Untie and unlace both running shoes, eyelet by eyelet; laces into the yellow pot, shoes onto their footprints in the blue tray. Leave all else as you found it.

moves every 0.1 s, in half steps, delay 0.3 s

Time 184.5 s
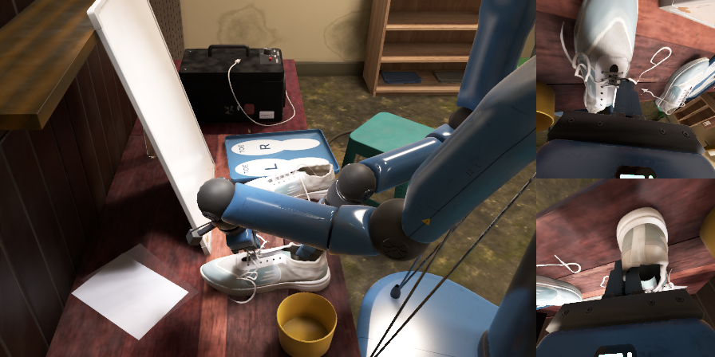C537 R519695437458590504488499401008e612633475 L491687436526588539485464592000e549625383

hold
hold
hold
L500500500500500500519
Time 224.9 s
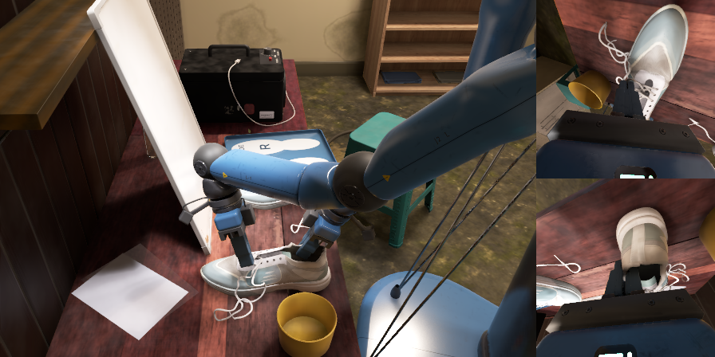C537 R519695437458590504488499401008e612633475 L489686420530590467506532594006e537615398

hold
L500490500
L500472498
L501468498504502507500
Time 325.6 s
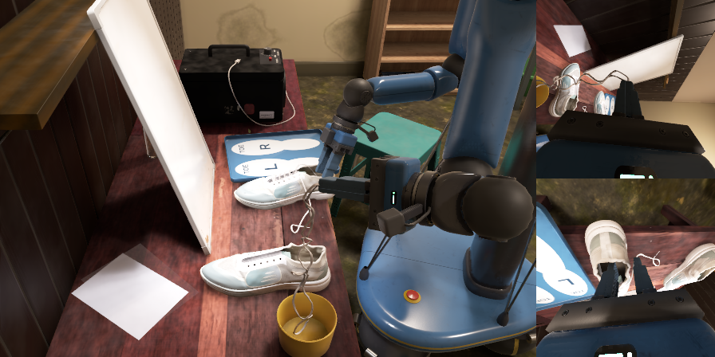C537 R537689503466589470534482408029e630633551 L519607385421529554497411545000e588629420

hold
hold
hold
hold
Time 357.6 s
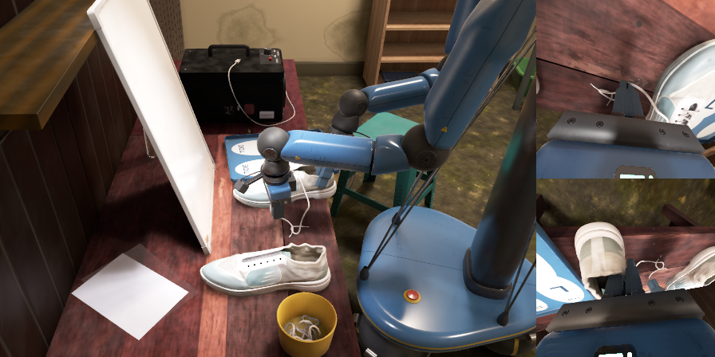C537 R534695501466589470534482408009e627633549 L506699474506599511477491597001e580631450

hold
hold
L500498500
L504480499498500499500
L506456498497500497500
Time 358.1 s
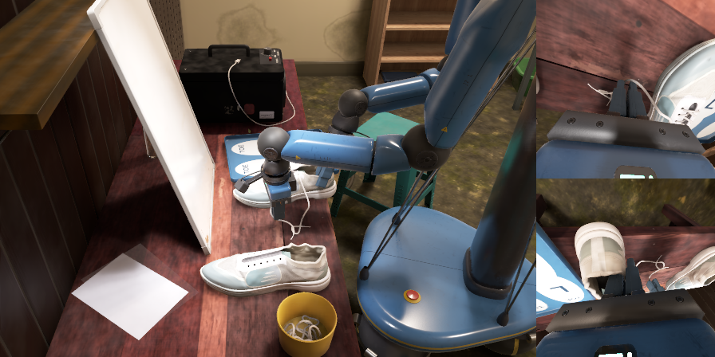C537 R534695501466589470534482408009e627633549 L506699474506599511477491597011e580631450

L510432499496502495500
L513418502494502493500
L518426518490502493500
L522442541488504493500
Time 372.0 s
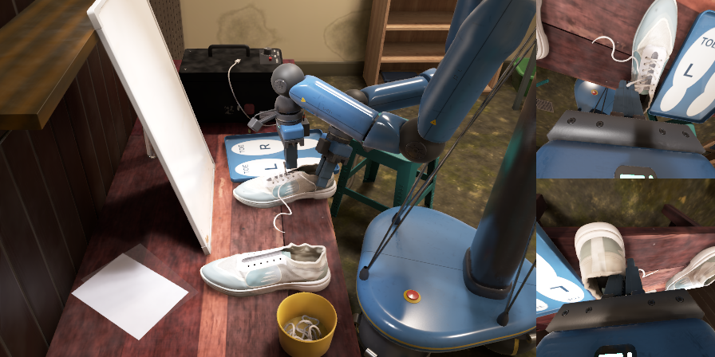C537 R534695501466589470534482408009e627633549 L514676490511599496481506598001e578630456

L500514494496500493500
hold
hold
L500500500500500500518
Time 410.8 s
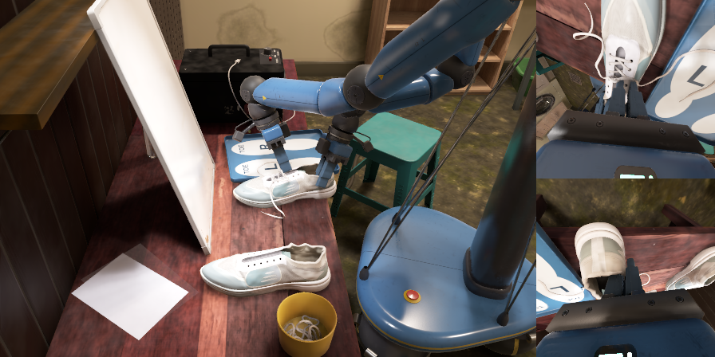C537 R534695501466589470534482408009e627633549 L512689510537589474490532594009e553614479

L475490451520494511500
L455504425517492501500
L446510416522492504500
L448512415526492511500
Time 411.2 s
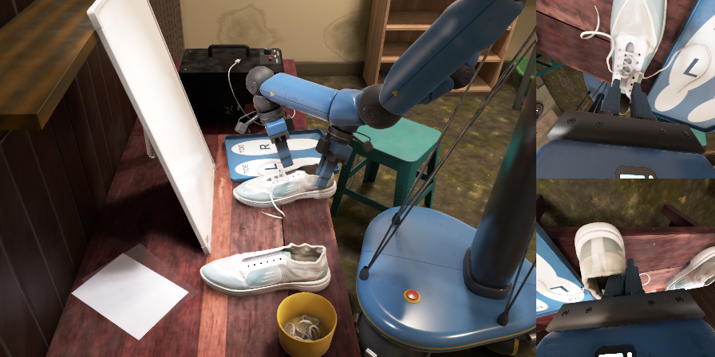C537 R534695501466589470534482408009e627633549 L510682504528595487485518597022e561622469

L456526421527492515500
L464544433523494514500
L481560462512496507500
L499566490
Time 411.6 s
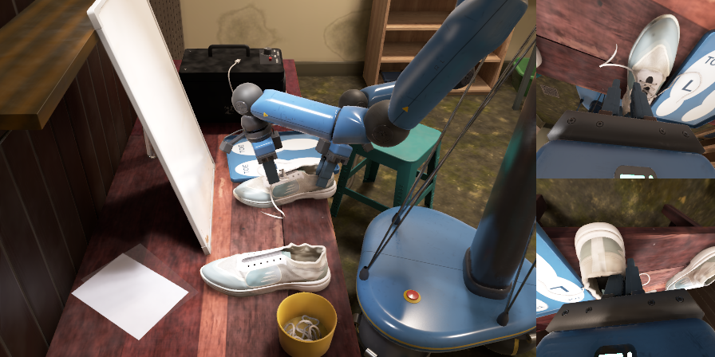C537 R534695501466589470534482408009e627633549 L500684488523597505479500598022e562625457

L509558502
L510546505499500502500
L510540507
L512534505
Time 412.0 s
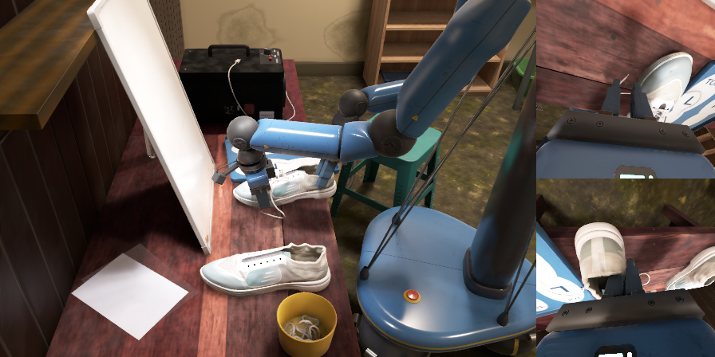C537 R534695501466589470534482408009e627633549 L497698481519597513476491597022e563626455

L507520504
hold
hold
L500502500502500499478
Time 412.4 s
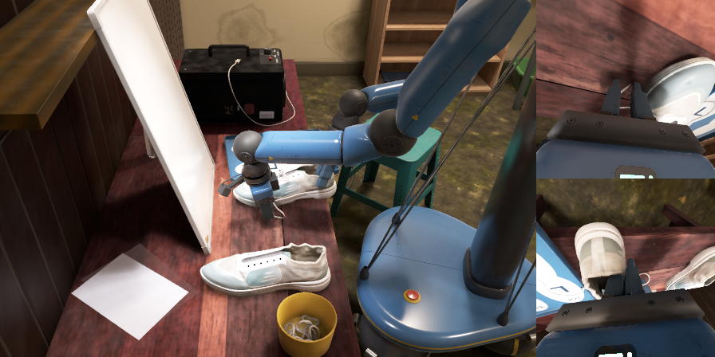C537 R534695501466589470534482408009e627633549 L500706482518597513477492597022e563626455

hold
hold
hold
hold
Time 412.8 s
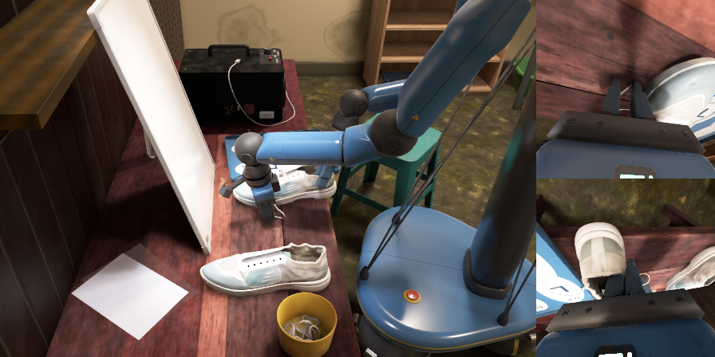C537 R534695501466589470534482408009e627633549 L500706482518597513477491597022e563626455

hold
L499496502
L496476501
L494450502
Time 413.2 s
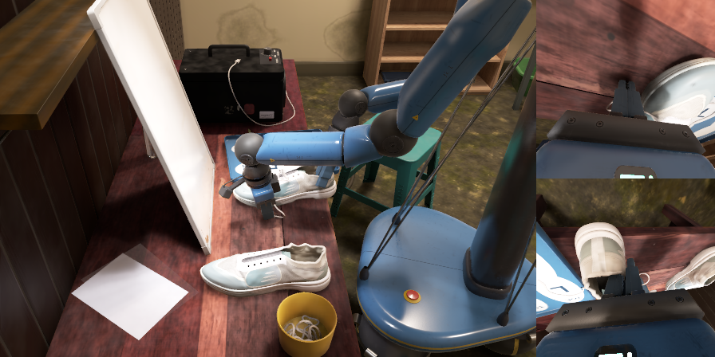C537 R534695501466589470534482408009e627633549 L500706482518597513476491597001e563626455

L494426508501500502500
L500410521503500503500
L509408539504498507500
L516412554507498508500
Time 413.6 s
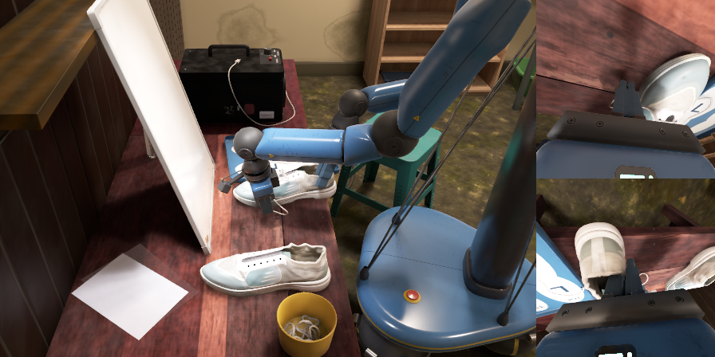C537 R534695501466589470534482408009e627633549 L499698482518597514476491597001e565627455

L518416563507500510500
L518420568507500510500
L512430578511498509500
L502440587514498511500
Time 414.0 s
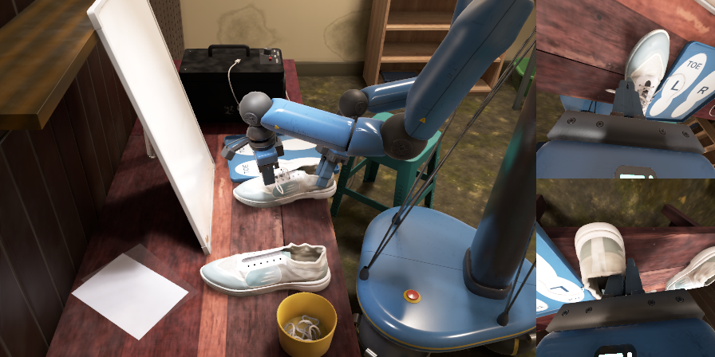C537 R534695501466589470534482408009e627633549 L501678492511598517476486596001e570628456

L487460598516498512500
L472480604518500511500
L466490606519500509500
L464494604519498509500
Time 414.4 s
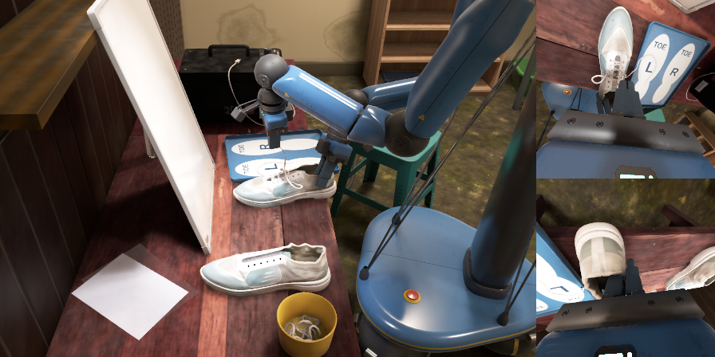C537 R534695501466589470534482408009e627633549 L503663510502597525477476594001e570627461

L462496605519498509500
L464502604519500509500
L465522596517500510500
L469548580515498508500
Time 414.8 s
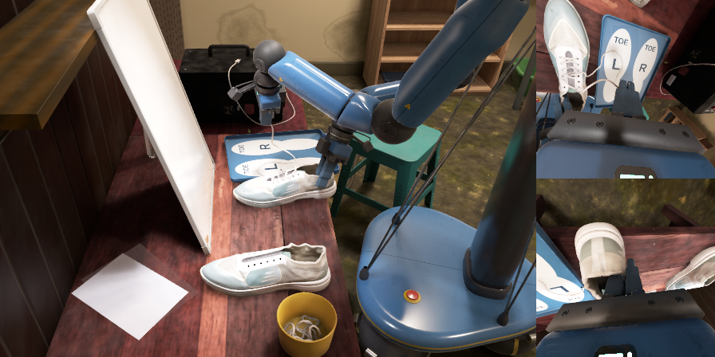C537 R534695501466589470534482408009e627633549 L495661533495592538479461590001e563623469

L478576554
L484596532
L488600522
L491594519501500502500
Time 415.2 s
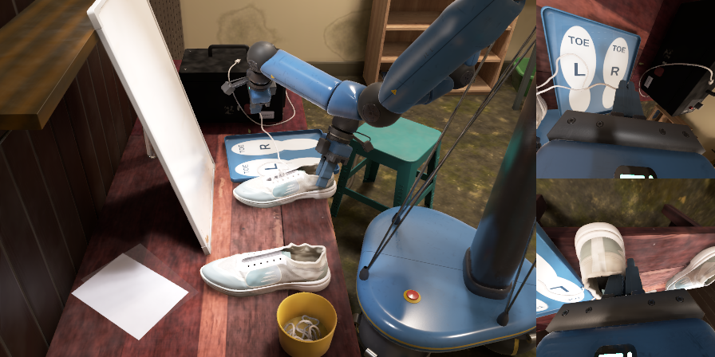C537 R534695501466589470534482408009e627633549 L488671554490587549481450585001e558618477

L493572512502498506500
L495548506502496508500
L496526501
hold
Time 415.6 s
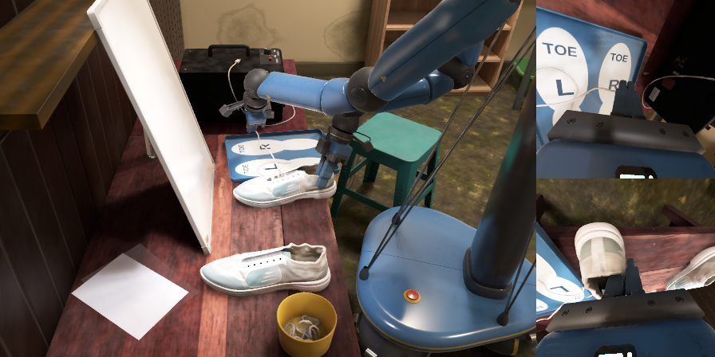C537 R534695501466589470534482408009e627633549 L486690558488586549481449584001e552612483

L499502498
hold
hold
hold
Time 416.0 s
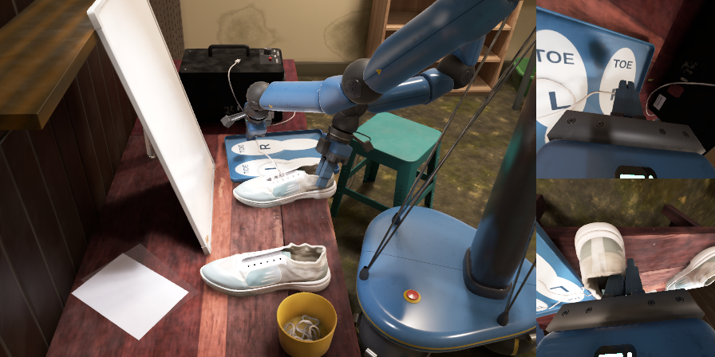C537 R534695501466589470534482408009e627633549 L486693559486586550481448584001e551611484

hold
L500500500500500500510
L500500500500500500509
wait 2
L501492502500500500497
L506472505499500498495
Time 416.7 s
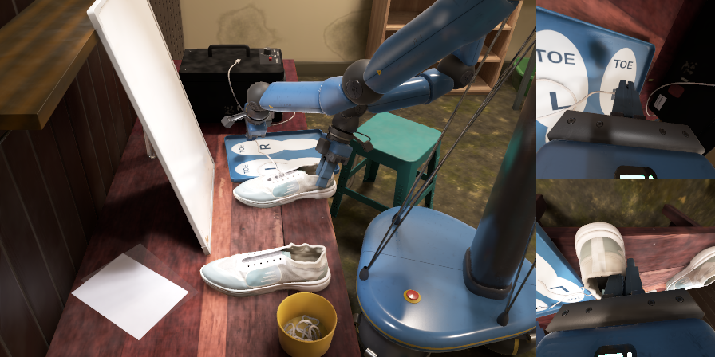C537 R534695501466589470534482408009e627633549 L486694558486586550481448584011e551611484

L511450503498502494503
L522430496499502490500
L532430480498500486500
L543462446497502484500
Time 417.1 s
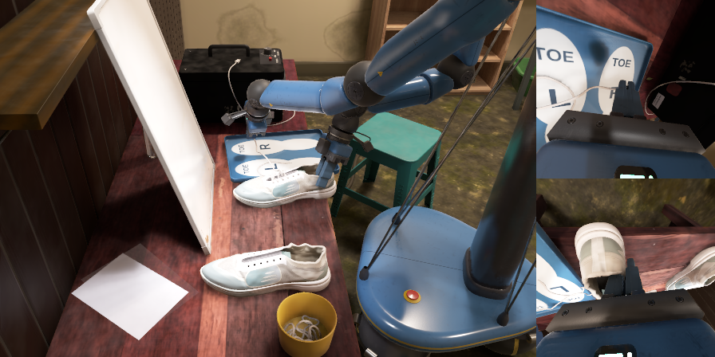C537 R534695501466589470534482408009e627633549 L487689559487586549481449584002e554613482

L549492417497502484500
L552504406497502484500
L554506405497502484500
L554506405497502482500
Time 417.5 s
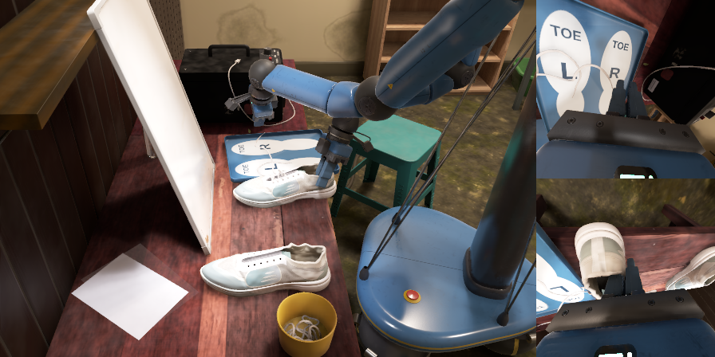C537 R534695501466589470534482408009e627633549 L495678551496588548477453585009e562622473

L554506405497502482500
L552506406497502484500
L552506406497502484500
L554506405497502482500
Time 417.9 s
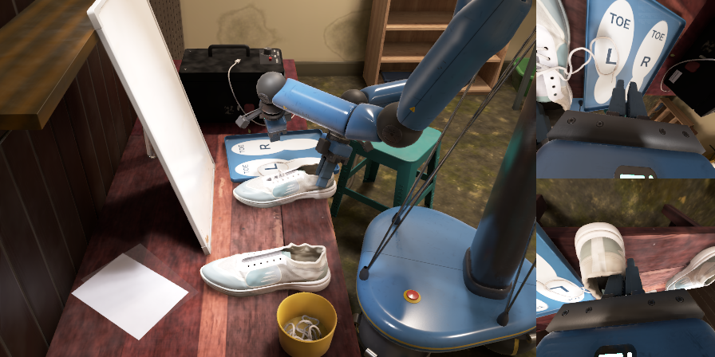C537 R534695501466589470534482408009e627633549 L508678527508588546472458586009e572628461

L548514415496502485500
L529536444497502490500
L508548471
L488538487
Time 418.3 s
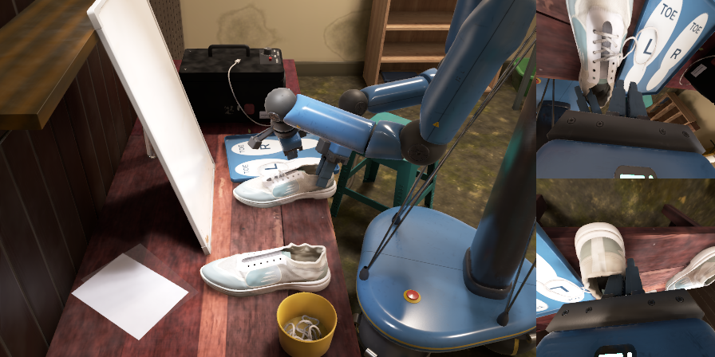C537 R534695501466589470534482408009e627633549 L518679509518588544468462587009e582632452

L475522493499500498500
L469512492
L471508494
L484508496
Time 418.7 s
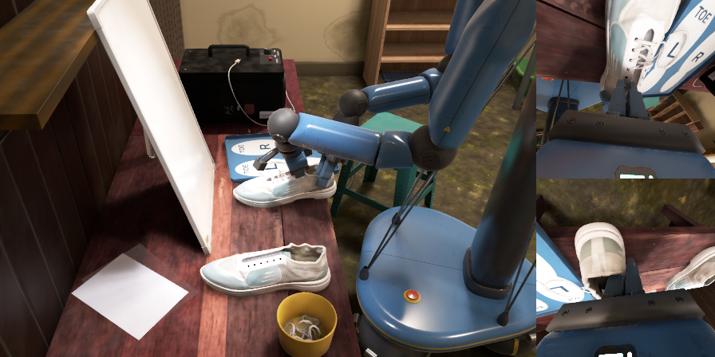C537 R534695501466589470534482408009e627633549 L518688503521587544468464588009e581631452

L496506499
hold
L500504500
hold
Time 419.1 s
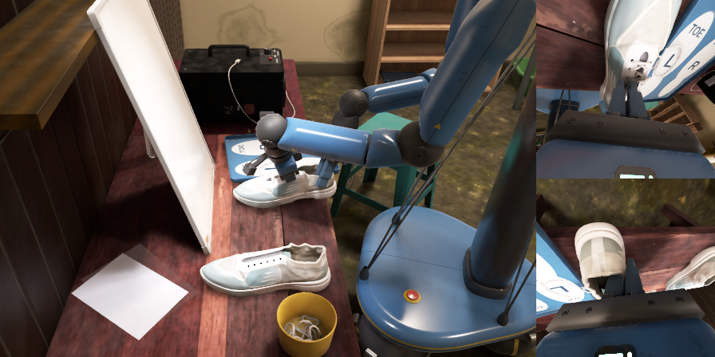C537 R534695501466589470534482408009e627633549 L514689502522587544468464588009e577631453

hold
L500504500500500500491
hold
hold
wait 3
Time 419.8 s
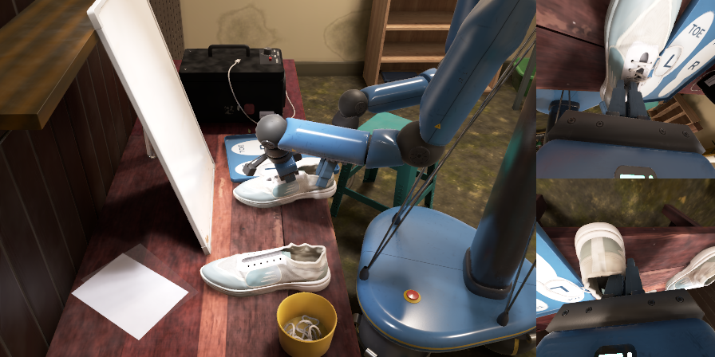C537 R534695501466589470534482408009e627633549 L514689502521587544468464588002e577631453

L499500504
L496488516
L489478528
L485480534
L484490530
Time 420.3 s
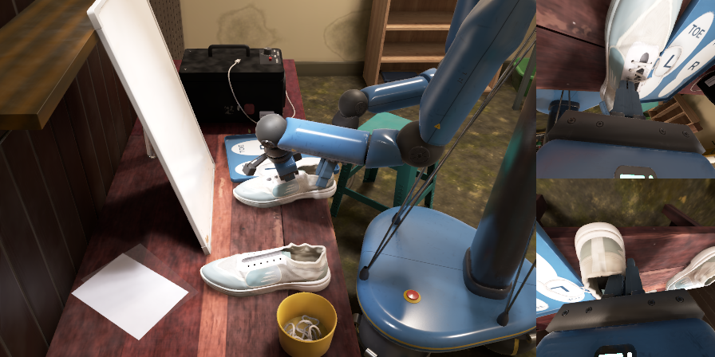C537 R534695501466589470534482408009e627633549 L514688503521587544468464588001e577630453

L490496517
hold
hold
hold
